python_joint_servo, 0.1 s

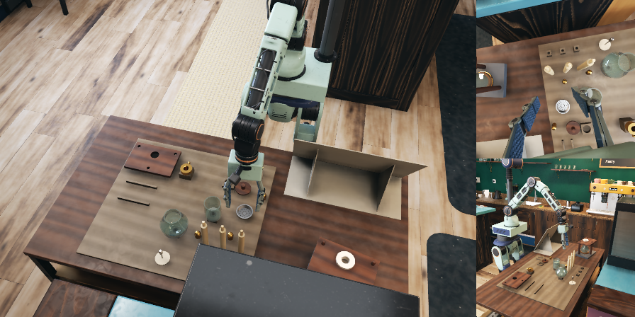R joints -4 37 -9 96 12 36 -18, 606 -21 998, 20 2 -98, 10 -99 0, 78. Torso joints 445. Base. Camera 1271 115 2060, -61 -14 -78, -25 97 1
arm.servo_j([-0.061, 0.647, -0.156, 1.684, 0.217, 0.631, -0.320])
arm.gripper.move(0.078)
torso.move(0.445)
base.move(0.000, 0.000, 0.000)

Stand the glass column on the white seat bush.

arm.servo_j([0.055, 0.644, -0.129, 1.721, 0.229, 0.600, -0.434])
